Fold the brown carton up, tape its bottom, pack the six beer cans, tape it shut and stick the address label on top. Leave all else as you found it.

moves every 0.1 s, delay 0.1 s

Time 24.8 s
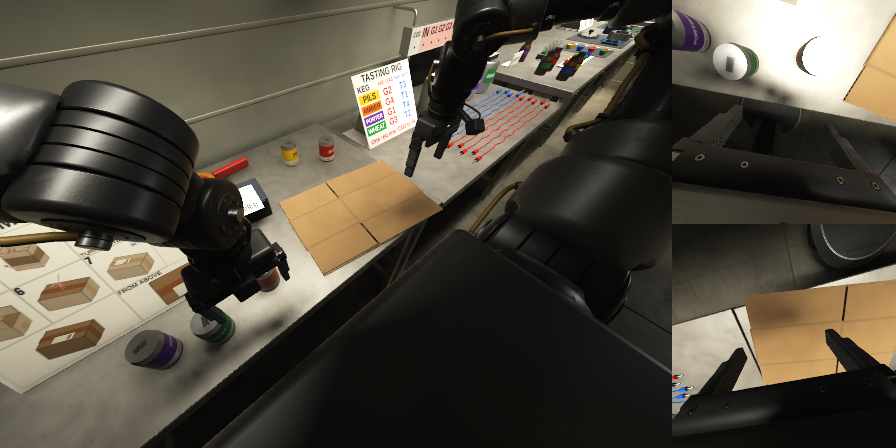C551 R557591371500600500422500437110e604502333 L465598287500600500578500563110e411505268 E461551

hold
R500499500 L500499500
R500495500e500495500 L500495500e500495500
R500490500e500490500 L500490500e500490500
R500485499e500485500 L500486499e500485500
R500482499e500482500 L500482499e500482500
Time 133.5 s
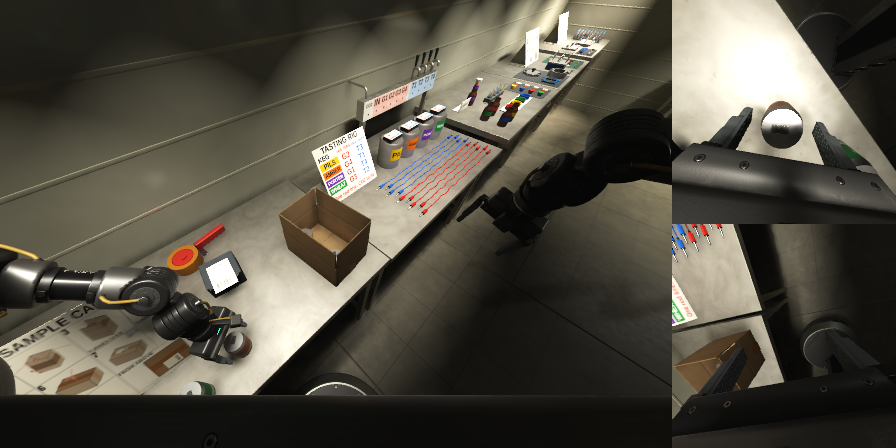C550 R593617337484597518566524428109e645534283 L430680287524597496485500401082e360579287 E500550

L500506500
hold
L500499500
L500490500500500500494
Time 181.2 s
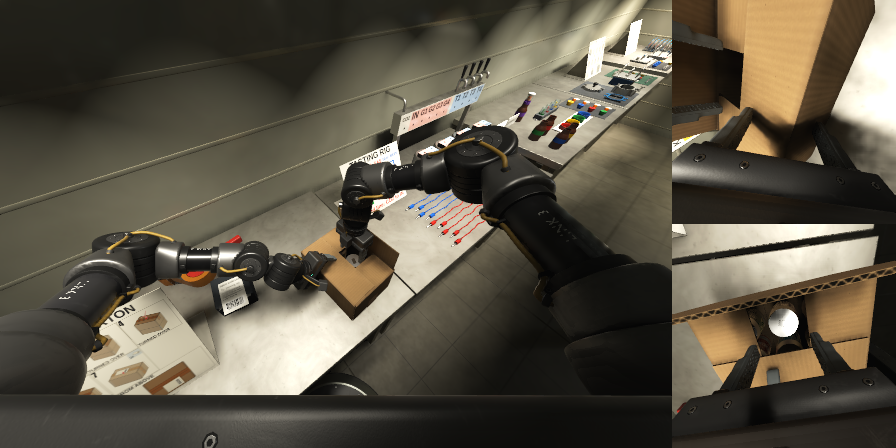C550 R514654352499600501570501429057e564552330 L493672342548576544444565449083e397600308 E500550

R509454509500465505500e521460497
R512468512500456507500e521469496 L500503500
R514482513500451507500
R514494513500450507500
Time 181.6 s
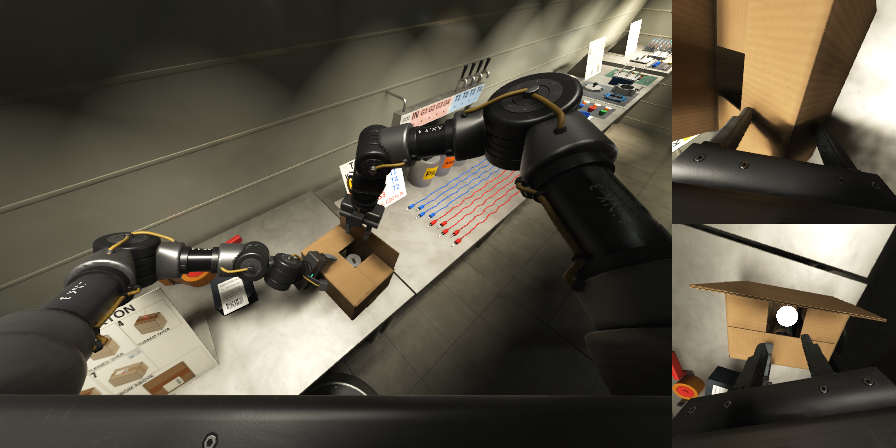C550 R518637356492600498596508474048e572538329 L493672343548576544444565449084e397600309 E500550

R514500514500449508500
R515509514500450508500e504506501
R515518514501453507500e501519503
R511528509501466505500e497526504
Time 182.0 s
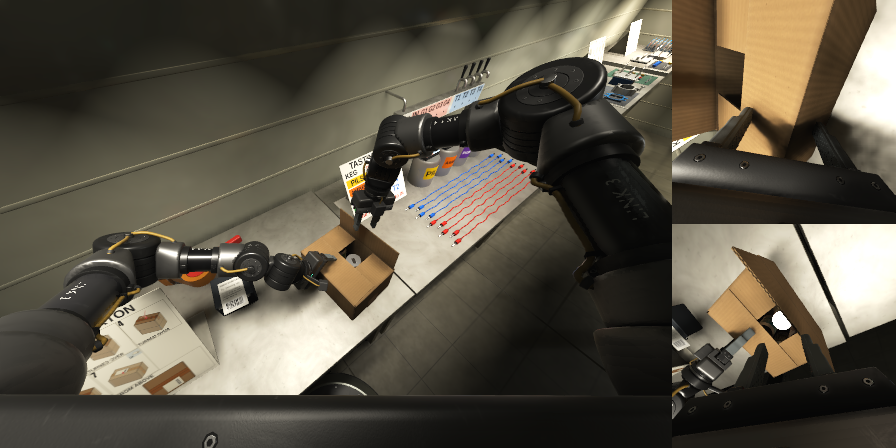C550 R524638361486598491591517538048e573537329 L493672342548576544444565449084e397600308 E500550

R504535504500481503500e494529504
R495524496e496523502
R487506488500498500500e500510501
R482497484
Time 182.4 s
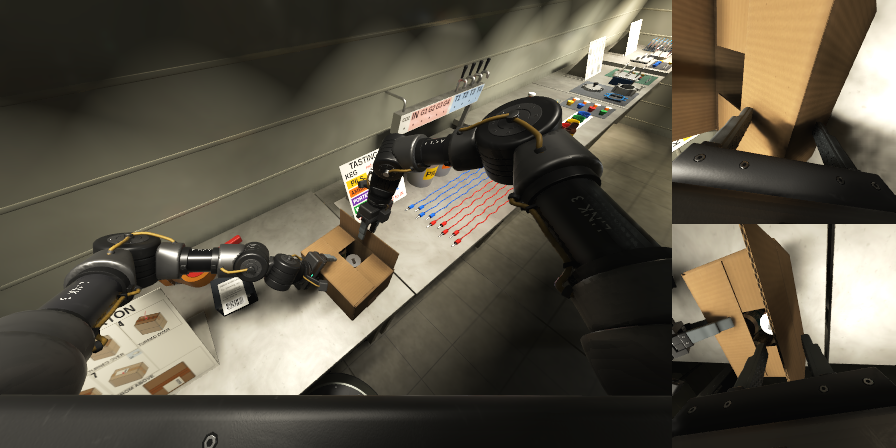C550 R525650361484598486572521566048e572549330 L493672342548576544444565449084e397600308 E500550

R480500482
R481504483
R482507484
R483510484
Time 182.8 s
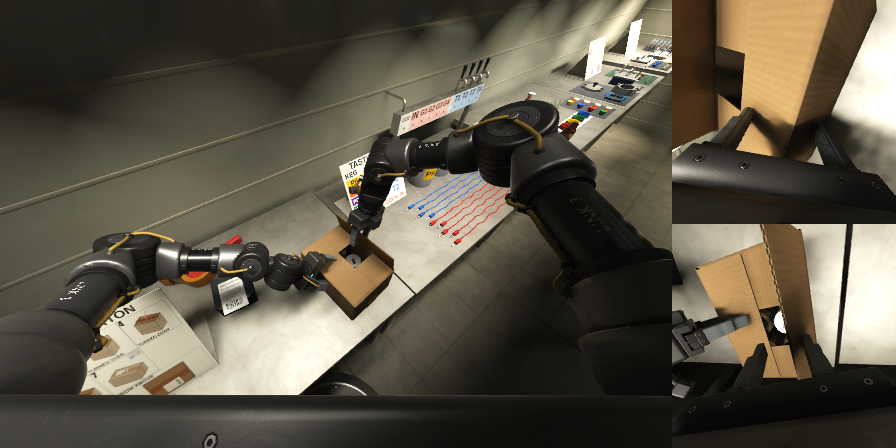C550 R518650356485598486572520566049e570550330 L493672342548576544444565449084e396600308 E500550

R484513485
R486516487500500500500
R487518489501500498500
R489520491504500496500
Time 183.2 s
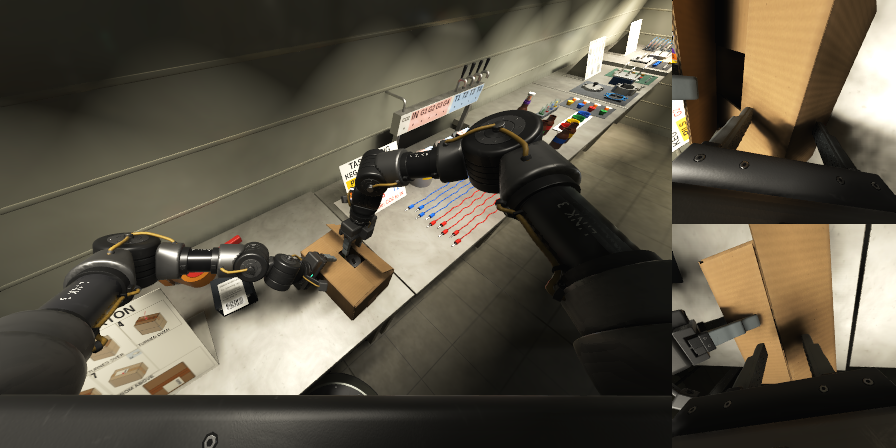C550 R513655350486598487573519566049e567553330 L493672342548576544444565449084e396600308 E500550

R492521493507500493500
R494521495507500492500
R496521496506500492500
R497515498504500495500
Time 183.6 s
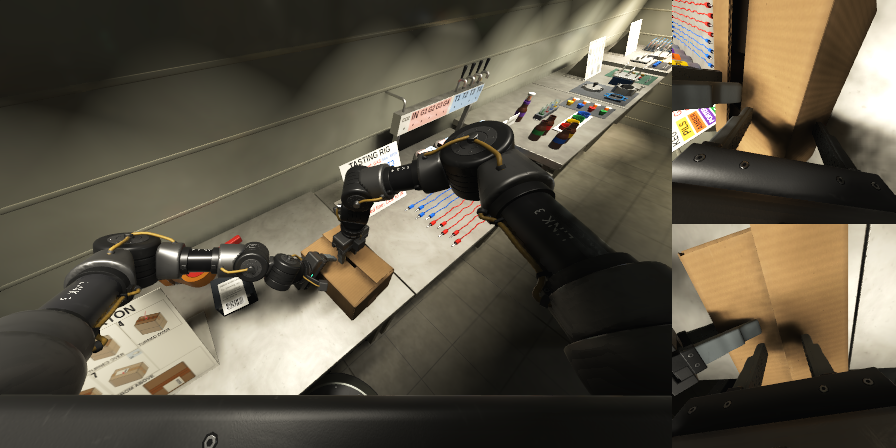C550 R510664348497600498574504567048e557559330 L493672343548576544444565449084e397600308 E500550

R499507499
hold
hold
L497493497499500501474
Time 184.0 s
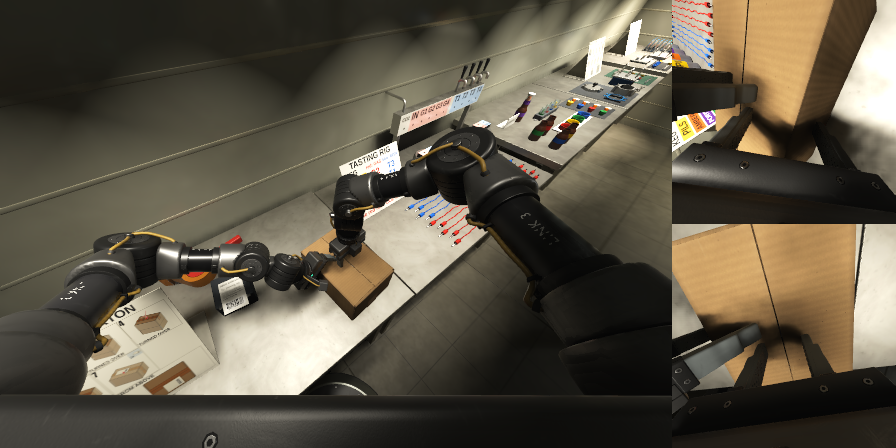C550 R510666348500600501574499568048e555559330 L493672343548576544444565449084e397600309 E500550

L493484494
L487482491498499499500
L479486490495496496500
L464489493489490492500
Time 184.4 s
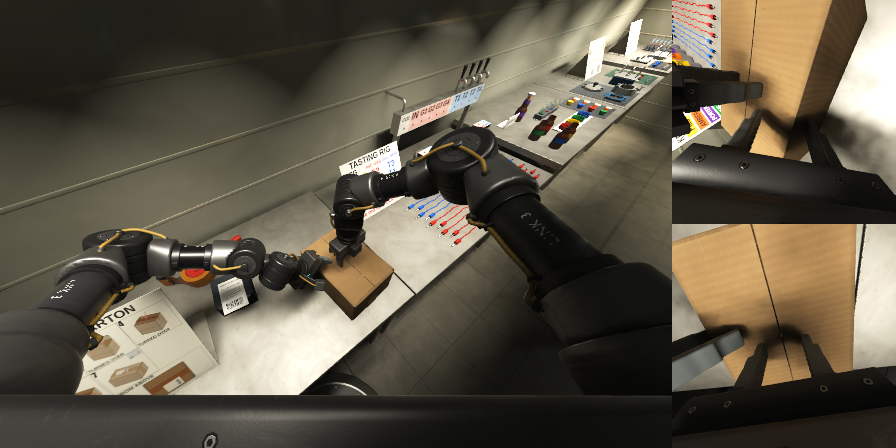C550 R509665348500600500574500568048e555559330 L490667340548576543444564448058e393597308 E500550

L450491497484485488500e454480478
L441495504480481487500
L439498511479480488500
L439501517479480490500
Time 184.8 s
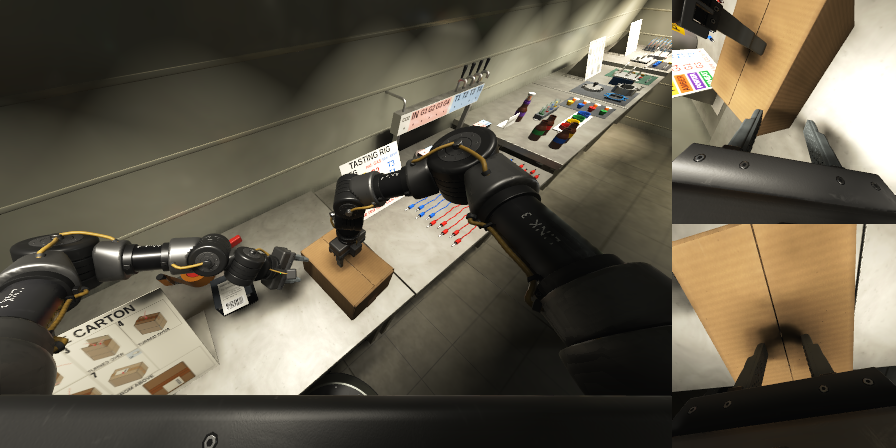C550 R510665348500600500574500568048e555559330 L471663338551578537467558425058e375589299 E500550

L439504519479479492500
L438504521479479494500
L438504522480479495500
L439504523482478498500e493485498
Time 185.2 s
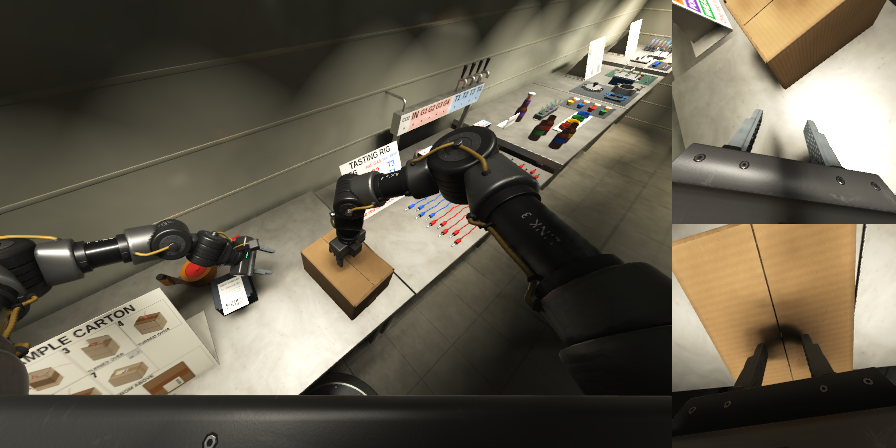C550 R510665348500600500574500568048e555559330 L441664347551582527504529404058e363581290 E500550

L439505523483478500500
L439505522484478502500
L439505522485478504500
L438506523487478507500
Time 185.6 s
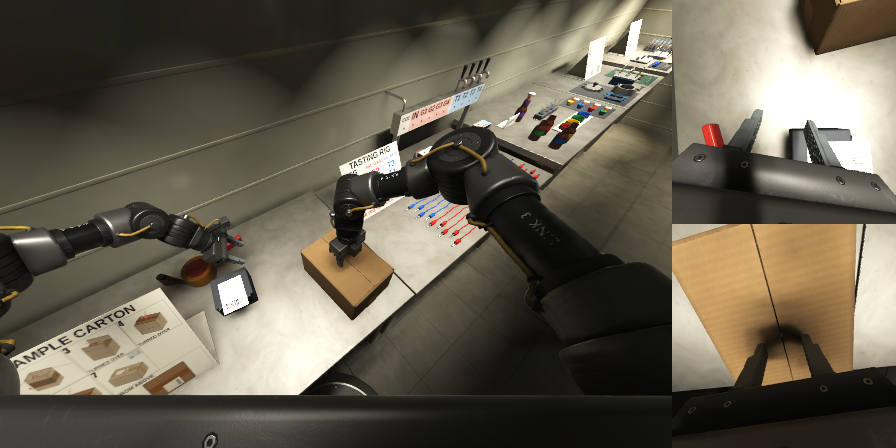C550 R510665348500600500574500568048e555559330 L417666355544587522532508406058e362577290 E500550

L439510522488478509500
L440516521489478511500
L446522519491479512500
L465523513495486510500
